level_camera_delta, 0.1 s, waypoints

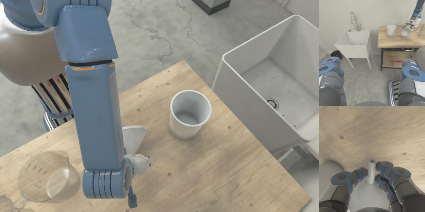R -43 613 138, 12 94 33, -96 19 -19, 12, tips 0 -19 115, 15 15 118, -15 16 118. L -173 341 998, 64 41 -65, -73 6 -68, 115, tips 0 72 116, 15 -71 117, -15 -71 117. Camera 695, 5 88 47, 100 -5 0

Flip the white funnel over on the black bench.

R504521503517510516488t500506497i500495497m500495498 L500500500
